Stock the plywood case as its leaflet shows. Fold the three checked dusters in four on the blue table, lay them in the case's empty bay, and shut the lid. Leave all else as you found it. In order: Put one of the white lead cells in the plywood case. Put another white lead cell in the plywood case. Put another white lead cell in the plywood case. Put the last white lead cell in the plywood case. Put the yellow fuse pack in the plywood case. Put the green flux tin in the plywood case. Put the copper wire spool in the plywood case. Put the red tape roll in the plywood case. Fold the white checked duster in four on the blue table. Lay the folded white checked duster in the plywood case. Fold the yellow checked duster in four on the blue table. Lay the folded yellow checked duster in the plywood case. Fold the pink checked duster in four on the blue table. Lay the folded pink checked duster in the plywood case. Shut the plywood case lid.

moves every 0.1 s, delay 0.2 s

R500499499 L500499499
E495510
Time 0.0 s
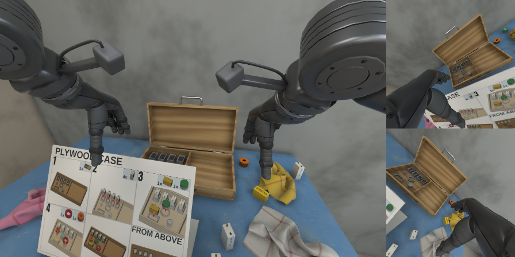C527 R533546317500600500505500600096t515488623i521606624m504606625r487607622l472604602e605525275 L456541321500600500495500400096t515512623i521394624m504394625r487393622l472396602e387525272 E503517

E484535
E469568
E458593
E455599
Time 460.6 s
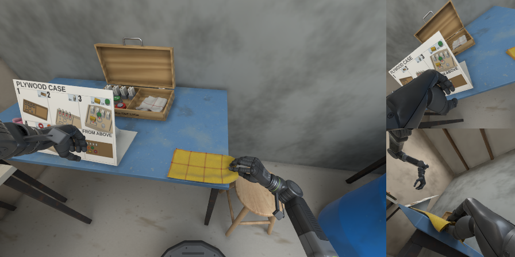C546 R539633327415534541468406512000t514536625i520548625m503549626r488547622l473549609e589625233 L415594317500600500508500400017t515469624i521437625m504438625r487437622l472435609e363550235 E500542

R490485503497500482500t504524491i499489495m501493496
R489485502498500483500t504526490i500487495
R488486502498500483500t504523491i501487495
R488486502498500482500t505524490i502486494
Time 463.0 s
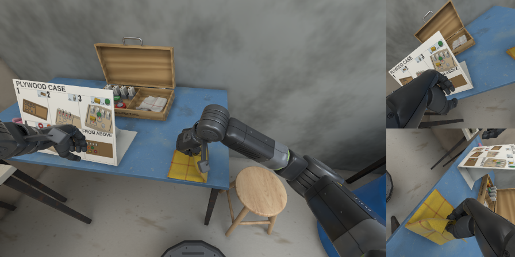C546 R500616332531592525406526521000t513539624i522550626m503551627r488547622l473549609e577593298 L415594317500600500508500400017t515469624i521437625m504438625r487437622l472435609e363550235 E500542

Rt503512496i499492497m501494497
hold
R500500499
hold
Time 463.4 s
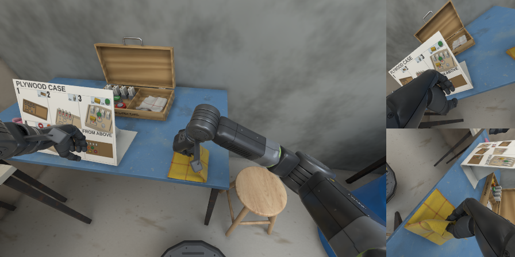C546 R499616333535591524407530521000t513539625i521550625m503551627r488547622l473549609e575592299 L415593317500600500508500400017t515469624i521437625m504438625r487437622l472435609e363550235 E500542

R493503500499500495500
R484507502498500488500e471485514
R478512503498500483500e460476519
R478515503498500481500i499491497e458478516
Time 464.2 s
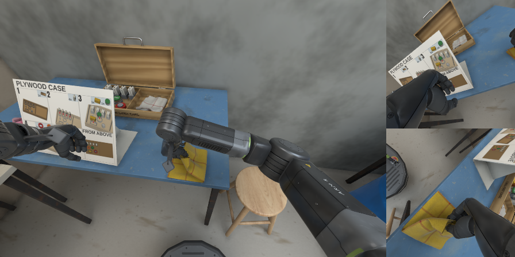C546 R491623334557579521418554519000t513539624i522550626m503551627r488547622l473549609e557584306 L415594317500600500508500400017t515469624i521437625m504438625r487437622l472435609e363550235 E500542

R491517501499499492500t504523490i497485493e476492500
R496508500500500497500i500484493m502491495e489497500
Rt505521491
Rt503514495i496491496m501493496
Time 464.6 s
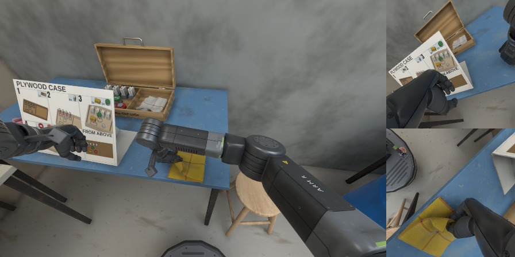C546 R486632335571568519429569517000t512540624i520551626m503550627r488547622l473549609e544581306 L415594317500600500508500400017t515469624i521437625m504438625r487437622l472435609e363550235 E500542

Rt503510497i497492497m500494497
hold
hold
hold
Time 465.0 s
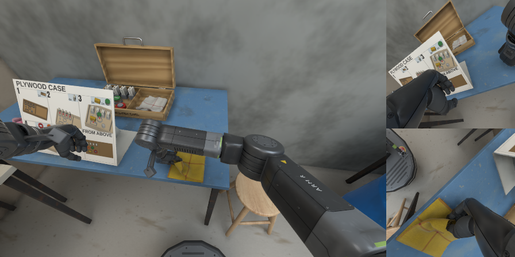C546 R485632335571568519429568518000t513541624i523550626m503551627r488547622l473549609e543581306 L415594317500600500508500400017t515469624i521437625m504438625r487437622l472435609e363550235 E500542

R501498498
hold
hold
hold
R499496500t503510497i498493497r500501500l500501500
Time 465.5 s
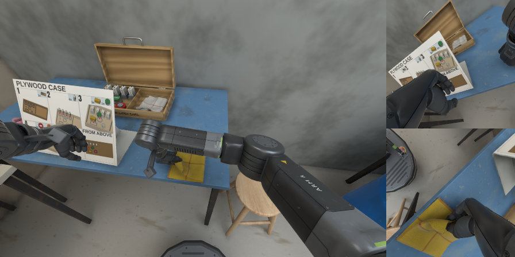C546 R485632334571568519429568518000t513540624i523550625m503551627r488547622l473549609e544581306 L415594317500600500508500400017t515469624i521437625m504438625r487437622l472435609e363550235 E500542

R498493500t503504498i498499499m501500498r499506500l499505500e496491503
R498493500t502496500i499508501m501508499r499511500l499510501
Rt503493500i499511501m501509498r500513500l499516501
Rt503493500i500514501m500510499r500510500l500510500
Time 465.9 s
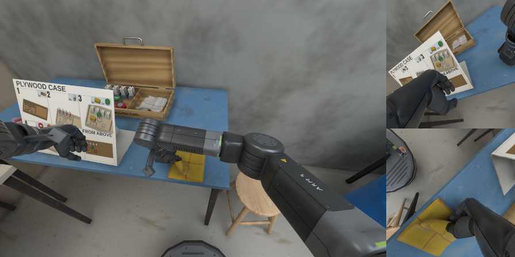C546 R485630334571568519429568518000t512539624i521549625m504552626r487550622l472552609e543580306 L415594317500600500508500400017t515469624i521437625m504438625r487437622l472435609e363550235 E500542

Ri500511500m500505500l501505499
Rt500498500i500504499r500502500
hold
Ri500498499
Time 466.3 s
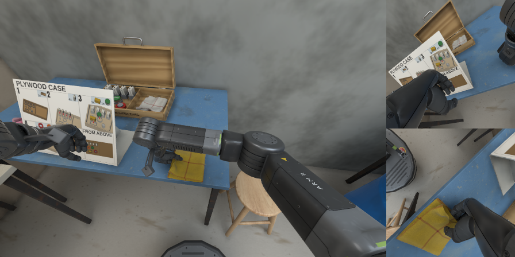C546 R485630334571568519429568518016t515531624i521563626m504562625r487562622l472564609e543579307 L415594317500600500508500400017t515469624i521437625m504438625r487437622l472435609e363550235 E500542

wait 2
R493499498e491493500
R486499497e484488501
R480498495e479489499
R481498495
R481495493
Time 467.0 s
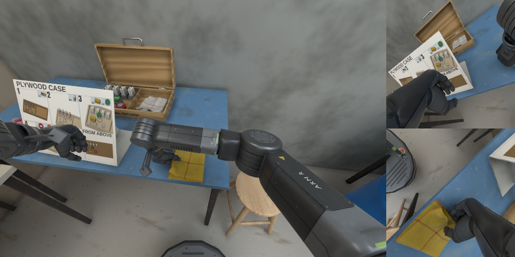C546 R482630334571568519429568518016t515531624i521562625m504562625r487562622l472564609e540577307 L415594317500600500508500400017t515469624i521437625m504438625r487437622l472435609e363550235 E500542

R483491491501500503500
R487486487502500509500e502493503
R492482484503501514500e518490508
R500480483504503516500e527494509
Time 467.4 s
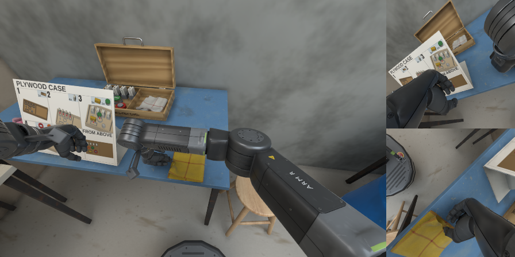C546 R474629332570569519429568518016t515531624i521562625m504562625r487562622l472564609e534575306 L415594317500600500508500400017t515469624i521437625m504438625r487437622l472435609e363550235 E500542

R505481482505505517500e530505505
R510482484506507517500e533511502
R514484485506508516500
R516486486506508515500
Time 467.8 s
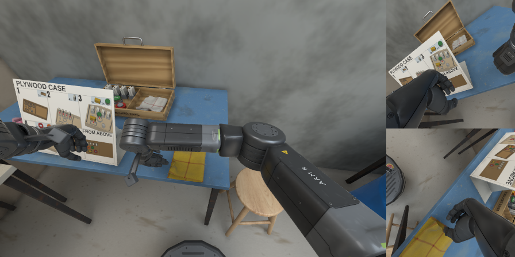C546 R472622325555581521417550524016t515531624i521562625m504562625r487562622l472564609e543573309 L415593317500600500508500400017t515469624i521437625m504438625r487437622l472435609e363550235 E500542

R515487486507507515500
R515490486507507516500
R515493487506507516500
R515497487506507516500
